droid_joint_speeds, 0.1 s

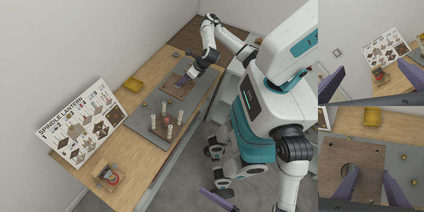R joints 110 43 -88 127 -92 106 115, 413 -209 260, 37 -26 -90, -56 -83 1, 54. L joints -10 35 58 116 108 -75 114, 418 418 315, 83 -55 -7, -53 -75 -40, 128. Torso joints 396. Base. Camera 553 500 1012, -1 -58 -82, -100 0 2

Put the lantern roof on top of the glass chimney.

[0.20, -0.77, -0.44, -0.56, 0.05, -0.38, 0.21, 0.73, 0.00, 0.00, 0.00, 0.01, 0.00, 0.00, 0.01, 0.00, -0.001, 0.000, 0.000, 0.00]
